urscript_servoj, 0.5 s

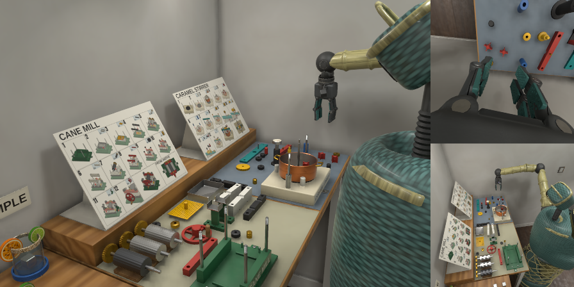R joints 152 53 29 97 -65 -83 97, 712 -498 201, 4 -10 -99, 96 28 1, 48. Torso joints 511. Base. Camera -284 712 632, 79 -51 -34, -55 -83 -3
servoj([2.6533, 0.9326, 0.4981, 1.6923, -1.1346, -1.4406, 1.6989])
rq_move(147)
set_torso([0.511])
set_base([0.000, 0.000, 0.0000])

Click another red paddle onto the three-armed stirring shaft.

servoj([2.5503, 0.9521, 0.4287, 1.7501, -1.2600, -1.2741, 1.6720])
set_base([0.000, 0.000, 0.0002])
